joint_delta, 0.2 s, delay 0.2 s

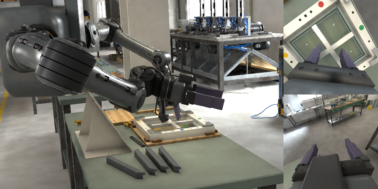R joints 91 59 -122 136 40 -73 67, 536 -202 329, 97 0 -26, 0 -100 0, 94. L joints 12 93 -41 107 -58 -25 -9, 339 598 77, 13 31 -94, 93 -38 1, 62. Torso joints 523. Base. Camera 508 -1308 575, -15 97 -20, 99 14 -6

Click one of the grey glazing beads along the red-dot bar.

R499502504501492500505500 L501503501512497501490500 B500500500
